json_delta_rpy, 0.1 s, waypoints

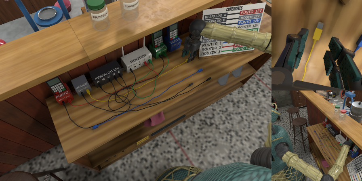R 706 -490 58, 0 -1 -100, -100 7 0, 42. Base. Camera 293 190 958, 40 -26 -88, -59 -81 -3

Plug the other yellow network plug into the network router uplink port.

{"arm": {"position": {"x": 2.8, "y": 4.6, "z": -37.7}, "rotation": {"roll": 0.1, "pitch": 0.0, "yaw": -1.4}, "grip": 0.20}, "base": {"forward": 0.1, "left": 0.0, "turn_left": 0.0}}
